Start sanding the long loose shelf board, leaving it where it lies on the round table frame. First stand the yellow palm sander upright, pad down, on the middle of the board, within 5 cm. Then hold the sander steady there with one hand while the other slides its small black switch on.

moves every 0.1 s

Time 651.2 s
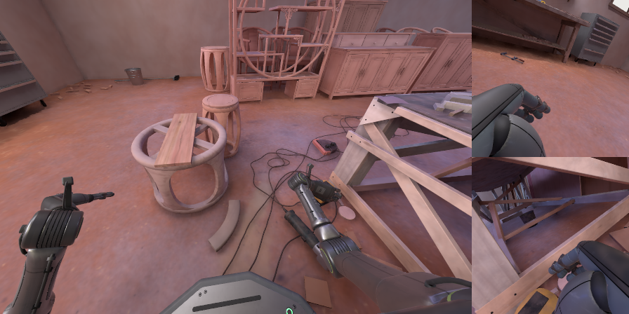C539 R628673400553557562576499435089t518509651i525613652m505618650r485620645l468615626e588644301 L372612333492562578600502508114t518513647i525376648m505376649r485375645l467377622e377642241

R511541515t500512500m500497500
R509535514t500480496i500509497m500503499
R512535510t495477496
R510525508t495480496
R507515507t499494499 L500498499
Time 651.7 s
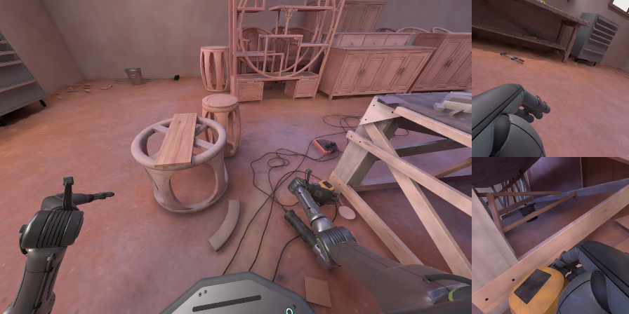C539 R632686405553557563576500435114t517488647i525620649m505620649r485620645l467617625e586640307 L372612333492562578600502508114t518513647i525376648m505376649r485375645l467377622e377642241

R504510505t500502500 L500499499
hold
Rt501503501
hold
Rt501502500
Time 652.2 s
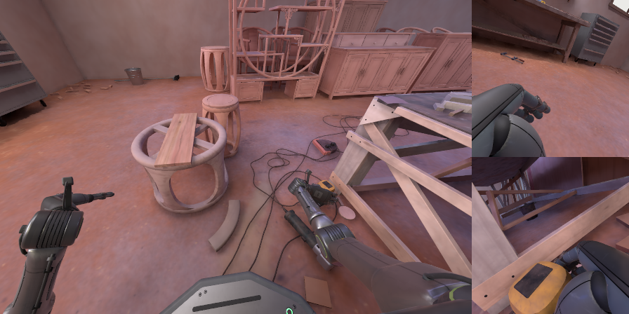C539 R633688406553557562576500435110t518492648i525620649m505620649r485620645l467617625e586638310 L372612333492562578600502508114t518513647i525376648m505376649r485375645l467377622e377642241

hold
hold
Rt499499500
hold
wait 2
Rt500504500i500495500m500497500r500496500l500496502
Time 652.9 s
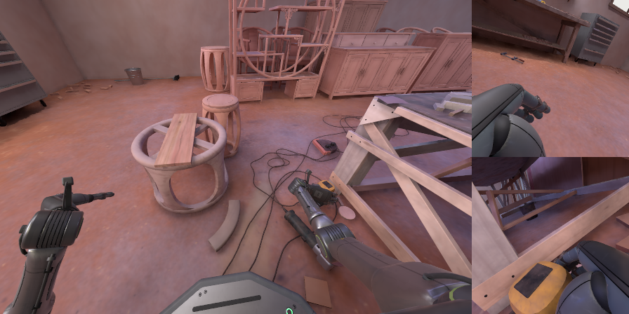C539 R633688406553558562576500435110t518492648i525620649m505620649r485620645l467617625e586638310 L372612333492562578600502508114t518513647i525376648m505376649r485375645l467377622e378642241

Rt500508500i500492500m500493500r500493500l500493503
Rt500510500i500490500m500490500r500491500l500491504
Rt500510500i500490500m500489500r500490500l500491503
Rt500510500i500490500m500490500r500490500l500491502
Rt500510500i500490500m500490500r500489500l500491500
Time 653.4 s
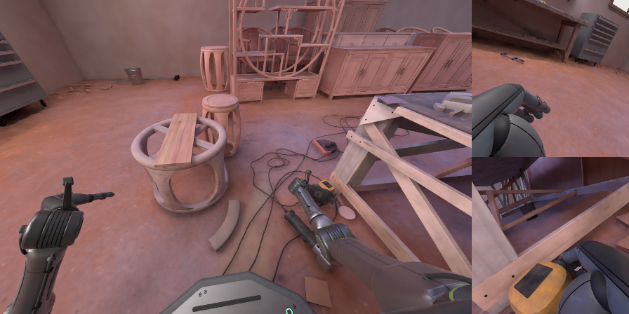C539 R633688406553558562576500435078t518507648i525603649m505604649r485604645l467602630e586638310 L372612333492562578600502508114t518513647i525376648m505376649r485375645l467377622e378642241

Rt500511500i500490500m500490500r500489500l500491500
Rt500497500i500490500m500489500r500489500l500490500
Ri500501500m500489500r500501500l500490500
Rt502508500i500497500m500500499r500499500l500501500
Rt503529497i500491499m500499499r500499500
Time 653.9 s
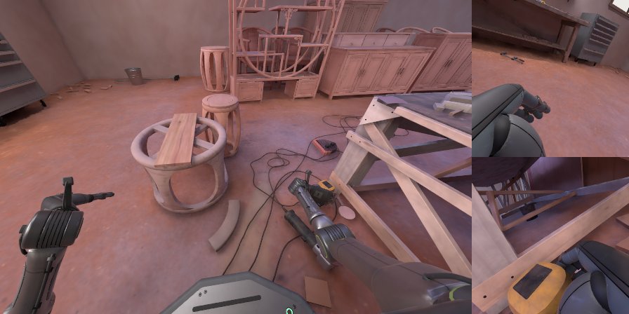C539 R633688406553558562576499435069t517510648i525598649m505596649r485600645l467593630e586638310 L372612333492562578600502508114t518513647i525376648m505376649r485375645l467377622e377642241

Rt504542493i500481498m500494498r500496500
R500498500t504541492i499477497m500489498r500494499
Rt504541491i499473496m500486498
Rl500497500
Rr500494500
Rr500494500 L500499499
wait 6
